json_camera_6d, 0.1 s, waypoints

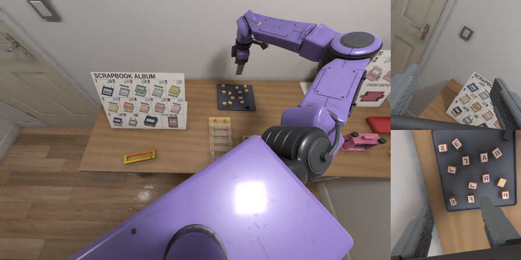R 222 -326 738, 11 34 93, -2 94 -34, 62. L -518 173 214, -30 -83 48, 90 -41 -15, 94. Base. Head -33 64. Camera 1528, 0 -43 -90
{"right": {"position": [0.222, -0.326, 0.738], "rotation": [0.993, -0.024, -0.113, -0.017, 0.939, -0.342], "gripper": 0.062}, "left": {"position": [-0.518, 0.173, 0.214], "rotation": [-0.323, -0.382, -0.866, 0.898, -0.412, -0.153], "gripper": 0.094}, "base": [0.000, 0.000, 0.000], "head": [-0.576, 1.122]}

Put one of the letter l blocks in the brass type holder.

{"right": {"position": [0.252, -0.306, 0.828], "rotation": [0.899, 0.126, -0.419, -0.311, 0.858, -0.409], "gripper": 0.059}, "left": {"position": [-0.518, 0.173, 0.214], "rotation": [-0.323, -0.382, -0.866, 0.898, -0.412, -0.154], "gripper": 0.094}, "base": [0.001, 0.000, 0.000], "head": [-0.573, 1.121]}
